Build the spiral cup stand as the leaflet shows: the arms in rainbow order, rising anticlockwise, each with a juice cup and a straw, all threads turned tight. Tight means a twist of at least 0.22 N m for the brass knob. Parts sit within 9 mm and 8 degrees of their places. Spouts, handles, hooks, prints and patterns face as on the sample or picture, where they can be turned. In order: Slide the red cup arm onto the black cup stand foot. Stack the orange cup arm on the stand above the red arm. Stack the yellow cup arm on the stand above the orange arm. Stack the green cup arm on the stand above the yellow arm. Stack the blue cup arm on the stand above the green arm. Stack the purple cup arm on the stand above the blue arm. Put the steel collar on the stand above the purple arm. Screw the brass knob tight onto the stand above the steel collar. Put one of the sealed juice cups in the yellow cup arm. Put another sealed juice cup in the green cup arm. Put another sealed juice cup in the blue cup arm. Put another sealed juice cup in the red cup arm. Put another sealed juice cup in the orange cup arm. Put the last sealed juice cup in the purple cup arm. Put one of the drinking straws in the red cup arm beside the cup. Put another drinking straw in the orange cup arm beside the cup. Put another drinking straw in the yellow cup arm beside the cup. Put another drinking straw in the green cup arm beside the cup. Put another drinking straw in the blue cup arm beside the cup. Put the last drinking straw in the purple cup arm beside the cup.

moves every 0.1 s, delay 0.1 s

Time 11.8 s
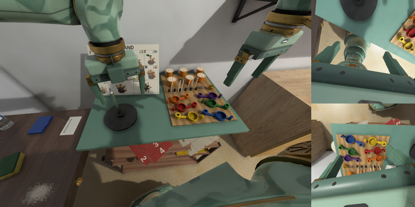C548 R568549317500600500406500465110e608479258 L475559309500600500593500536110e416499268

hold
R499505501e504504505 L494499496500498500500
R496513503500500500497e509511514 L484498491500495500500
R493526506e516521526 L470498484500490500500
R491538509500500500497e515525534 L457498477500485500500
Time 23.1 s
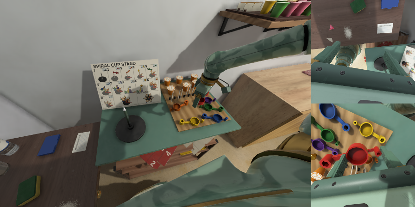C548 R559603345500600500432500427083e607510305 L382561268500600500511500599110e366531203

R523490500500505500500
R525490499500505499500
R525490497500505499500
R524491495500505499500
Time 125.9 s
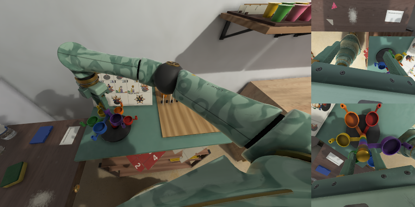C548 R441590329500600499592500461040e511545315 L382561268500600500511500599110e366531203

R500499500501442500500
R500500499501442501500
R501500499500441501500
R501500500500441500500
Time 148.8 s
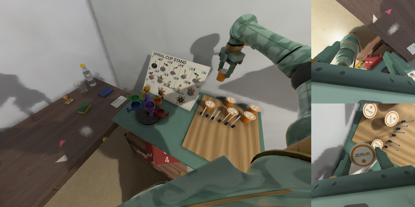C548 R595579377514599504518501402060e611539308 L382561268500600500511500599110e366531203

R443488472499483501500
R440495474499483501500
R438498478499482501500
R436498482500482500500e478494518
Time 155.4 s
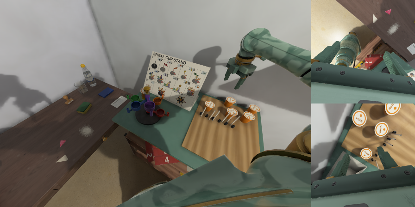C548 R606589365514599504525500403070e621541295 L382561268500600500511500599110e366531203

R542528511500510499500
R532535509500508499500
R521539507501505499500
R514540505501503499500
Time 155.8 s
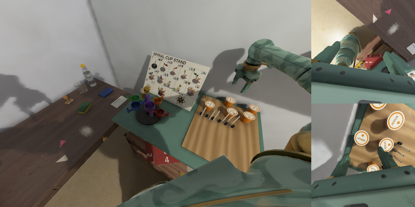C548 R626602370514599501508500400070e620544297 L382561268500600500511500599110e366531203

R508539503
R504537502500501500500
R501532501
R500525500
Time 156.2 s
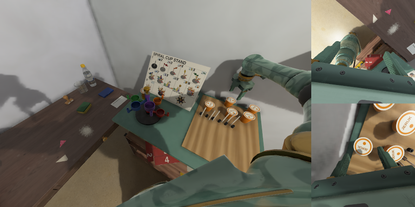C548 R629618371514599501506500400070e617549300 L382561268500600500511500599110e366531203

R500514500
R499505500
hold
hold
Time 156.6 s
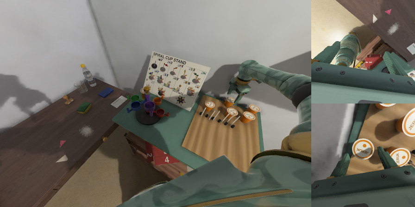C548 R629623371514599501506500400070e616552301 L382561268500600500511500599110e366531203

R501508500
R502517500
R502522500
R503519499
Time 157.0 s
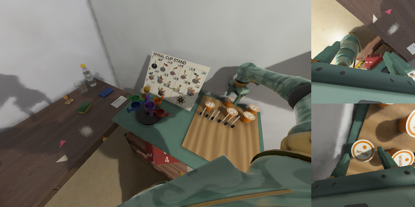C548 R630628372514599501506500400070e615554302 L382561268500600500511500599110e366531203

R502511499
hold
R500500500501500500500
R500500500501500500487
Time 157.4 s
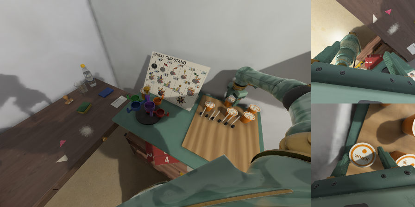C548 R630632371514599501506500400070e614556302 L382561268500600500511500599110e366531203

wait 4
R500499500500500500496
hold
hold
R498488499500501500500
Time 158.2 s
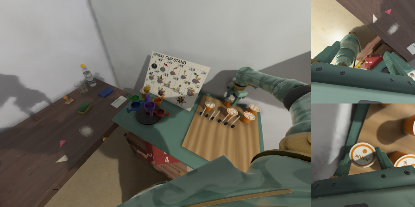C548 R630632371514599502506501400060e614556302 L382561268500600500511500599110e366531203

R494476497500502500500
R480466492500505500500
R464464487500509500500
R452466483500512500500
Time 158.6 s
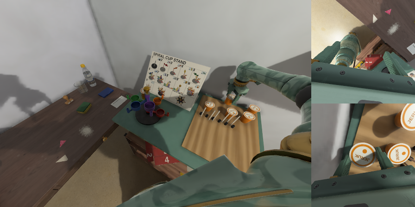C548 R625622369515599501500501400060e617552299 L382561268500600500511500599110e366531203

R446471482499513501500
R443474483499514501500
R441475484499514501500
R440476484499514500500
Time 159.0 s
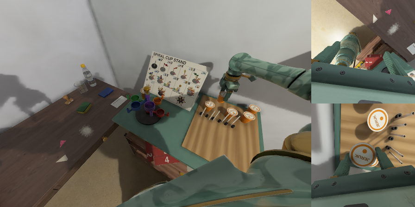C548 R603610363515599499481501402060e620547296 L382561268500600500511500599110e366531203

R440476486499514500500e489497515
R440476488500515501500
R440475489500515501500
R439475490499514500500
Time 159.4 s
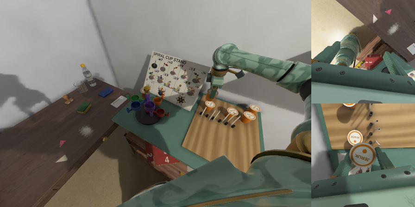C548 R578600357514599496462501408060e616545302 L382561268500600500511500599110e366531203

R439476492499514500500
R439476493499515500500
R439475494500515500500
R439475496500514501500
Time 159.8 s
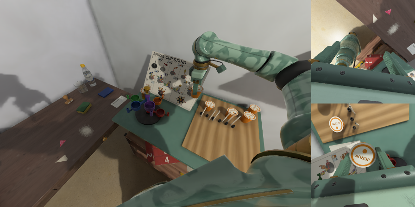C548 R556591354513599492446501416060e605543313 L382561268500600500511500599110e366531203

R440475498500514501500
R440476499500514500500
R440476500500515500500
R440476502500514501500
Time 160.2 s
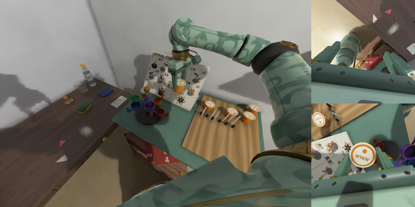C548 R528580354511599489428501431060e587535324 L382561268500600500511500599110e366531203

R440476503501514501500
R441476505501514500500
R441476506500514500500
R441480507500514501500
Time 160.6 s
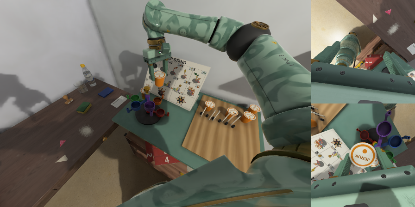C548 R503570355509599487415501447060e564526328 L382561268500600500511500599110e366531203

R442487508501514501500
R449502509501512501500
R457519509501510501500
R469532507501507501500
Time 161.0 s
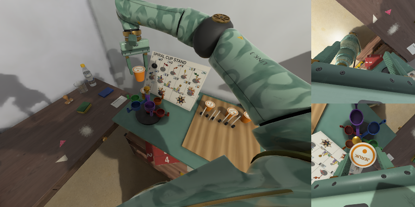C548 R480567359506599485407501464060e537522325 L382561268500600500511500599110e366531203

R480538505501505500500
R488540504
R493539503500502501500
R496537502
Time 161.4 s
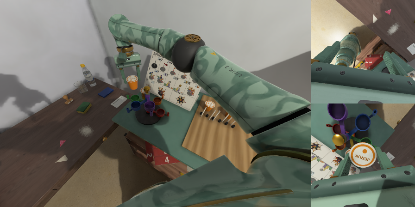C548 R471583361505599485404501471060e523531322 L382561268500600500511500599110e366531203

R499535501
R500530500
R501524500
R501513500
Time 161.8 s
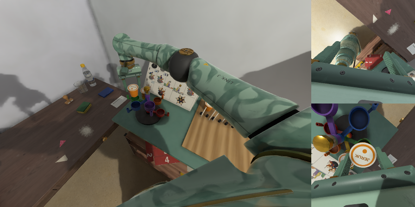C548 R470597361504599485404500472060e522539322 L382561268500600500511500599110e366531203

R501504500
hold
hold
R500504499
R500509499501500499500
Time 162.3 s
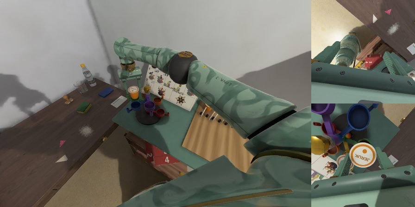C548 R470599362504599485404500471060e522541322 L382561268500600500511500599110e366531203

R500512499
R500511499
R501510499
R501507500
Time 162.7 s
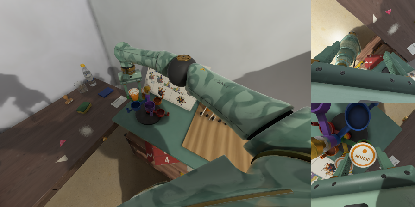C548 R470604361505599486404501472060e521543321 L382561268500600500511500599110e366531203

R501503500
hold
hold
hold
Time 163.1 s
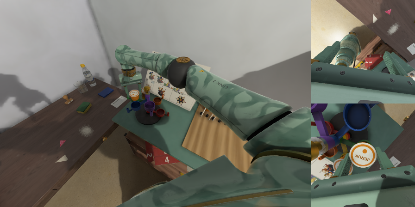C548 R470606361505599486404501472060e521545321 L382561268500600500511500599110e366531203

R500500500500500500513
hold
hold
hold
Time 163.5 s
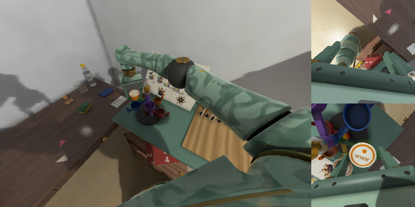C548 R470606361505599486404501472073e521545321 L382561268500600500511500599110e366531203

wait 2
R500487499
R500473499
R501457500
R503446500
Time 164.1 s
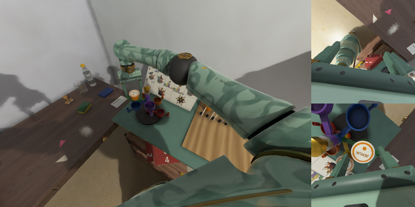C548 R470599361505599486404501472073e522542321 L382561268500600500511500599110e366531203

R505438500
R507436500499499500500
R512437500499497500500
R519440501499496500500
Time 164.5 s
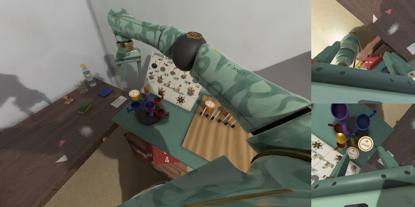C548 R473573362505599486405501470073e523529322 L382561268500600500511500599110e366531203

R531448502500494500500
R543459503500492500500
R555483504500489499500
R561504504499488499500
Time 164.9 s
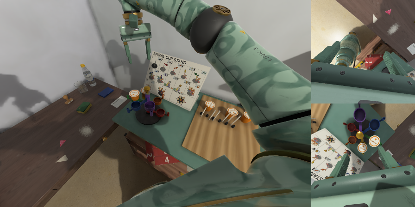C548 R487553363506599487408500461073e534518323 L382561268500600500511500599110e366531203

R563518503499488499500
R562522502499488500500
R562524502499487500500e561513500
R562524501499487500500
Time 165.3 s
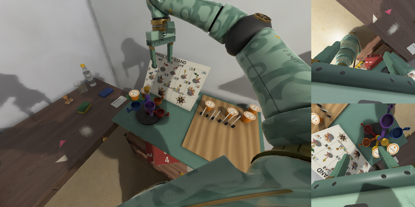C548 R512560364508599489416501445073e561522328 L382561268500600500511500599110e366531202

R562524501499488499500
R561524500499488499500
R560523500500488499500
R561523499500487500500
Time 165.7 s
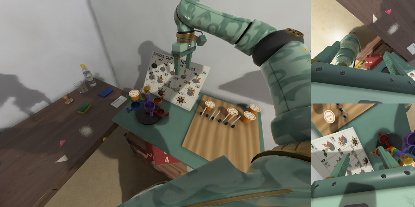C548 R538570364510599490428501431073e583528324 L382561268500600500511500599110e366531203

R561522499500487500500
R561523498499488500500
R560523498500488499500
R560522497500488499497
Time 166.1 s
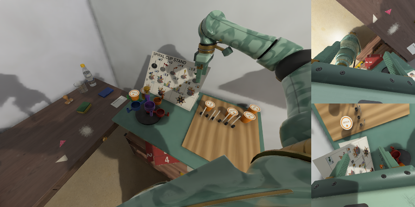C548 R563579363512599492441500419073e601537316 L382561268500600500511500599110e366531203

R560522497500488500500
R560522496500488500500
R561522496500487500500
R561522495500487500500
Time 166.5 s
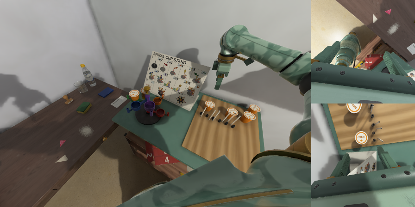C548 R589589362513599494456501410070e615542304 L382561268500600500511500599110e366531203

R560522495500488500500
R560522494501488499500
R560522494501487499500
R560522493500487500500
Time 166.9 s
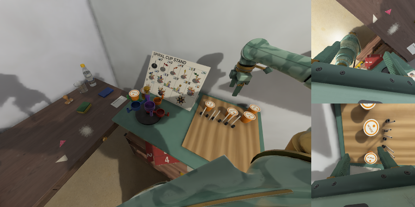C548 R611597360514599496471500404070e623542293 L382561268500600500511500599110e366531203

R560522492500487500500
R559522492500487500500
R556522492500488500500
R552523492501489500500
